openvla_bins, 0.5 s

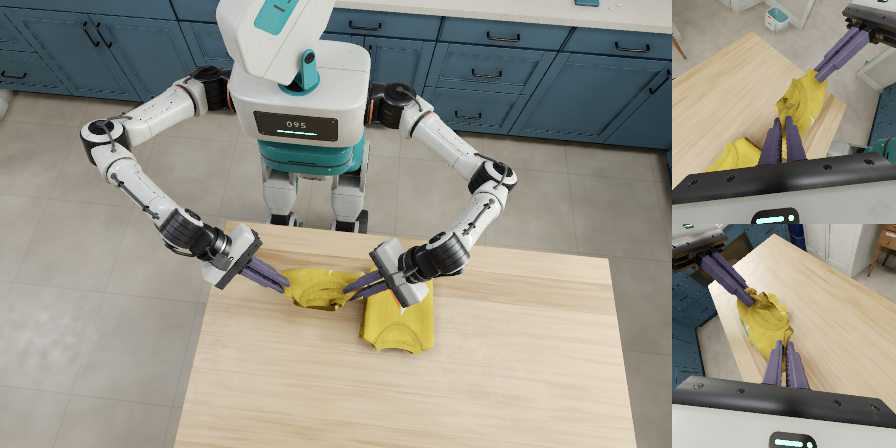R -120 134 946, 64 48 60, -66 74 11, 7. L 36 148 937, -63 38 68, -54 -84 -3, 8. Base. Camera 1155, 0 -40 -92

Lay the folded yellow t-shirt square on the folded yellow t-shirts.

175 116 132 129 129 129 14 175 116 131 127 130 127 10 128 128 128
